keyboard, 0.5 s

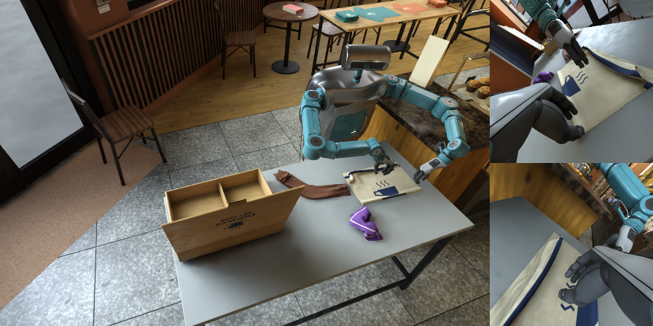R 686 1110 1042, -1 100 0, 99 1 10, 24, tips 15 27 125, 21 66 126, 4 66 125. L 869 1108 986, 0 100 0, 94 0 33, 24, tips 15 -27 124, 21 -66 126, 4 -66 126. Base. Camera 1162, -1 70 71, 100 2 0

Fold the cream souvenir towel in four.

R> d84 r3 w51 q5
